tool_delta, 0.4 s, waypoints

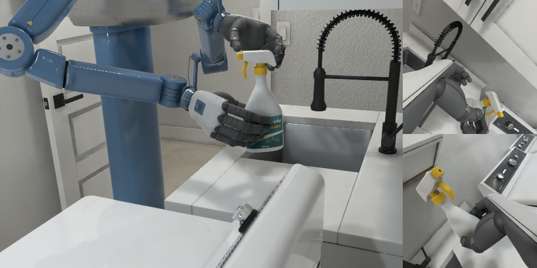R 141 356 1141, 94 33 4, 4 1 -100, 50, tips 21 29 176, 29 100 178, 6 101 178, -18 101 173, -39 97 155. L 147 190 1260, 0 35 -94, -98 -20 -8, 91, tips 21 -10 177, 30 -122 178, 6 -123 178, -18 -132 173, -39 -125 155. Camera 537, -2 32 95, 100 5 0

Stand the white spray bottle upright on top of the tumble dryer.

R474578437484499505485t503530492i500484496m501490497r500495499l500500500 L503502488500500500500t500500500i500500500m500500500r500505500l500499500
